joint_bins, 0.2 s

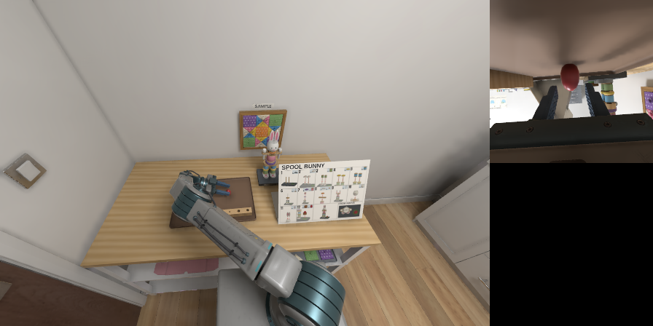R joints -52 85 -33 53 -15 88 -48, 579 201 807, -1 -90 -43, 100 -1 0, 42. Torso joints 548. Base. Camera 5 145 1563, 71 -5 -70, -7 -100 0

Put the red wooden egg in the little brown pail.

127 110 130 149 132 110 125 97 128 128 128 128
